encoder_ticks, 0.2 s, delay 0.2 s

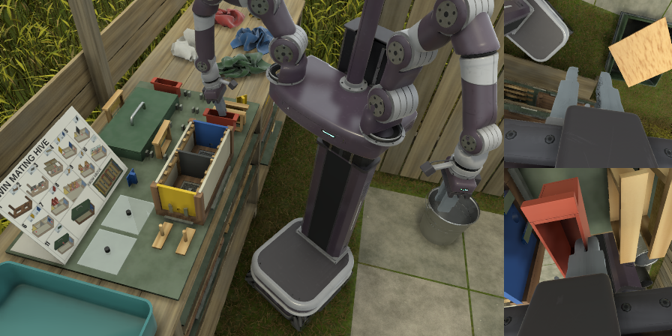R joints 64 32 42 103 -6 17 1, 156 -402 138, -14 22 -97, -86 -51 1, 2. L joints 72 1 20 129 -1 30 57, 139 438 335, -1 1 -100, 78 63 0, 24. Torso joints 937. Base. Camera 969 544 1151, -49 -47 -73, -71 70 3
2778,2415,2531,3222,1984,2245,2058,2,2870,2062,2273,3512,2038,2389,2702,24,937,0,0,2048

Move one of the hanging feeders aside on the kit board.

2770,2492,2551,3165,1996,2200,2057,0,2869,2063,2273,3512,2038,2388,2703,24,937,0,0,2048
